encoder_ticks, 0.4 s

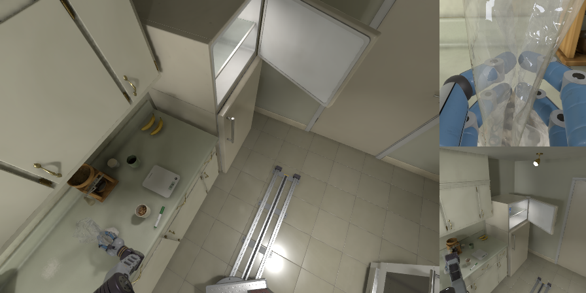R joints 54 68 98 159 74 -85, 695 -577 1010, 83 -56 -5, -56 -83 1, 1, tips 18 -4 147, 18 14 148, -18 9 149, -18 -9 148. Torso joints 574. Base. Camera -27 -420 2251, -1 -47 -88, -99 11 -4
2662,2821,3160,3861,2887,1078,1,18,-4,147,18,14,148,-18,9,149,-18,-9,148,574,0,0,2048

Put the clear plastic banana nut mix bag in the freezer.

2662,2815,3164,3860,2885,1078,0,18,25,128,18,-28,121,-18,-32,119,-18,30,120,574,0,0,2048
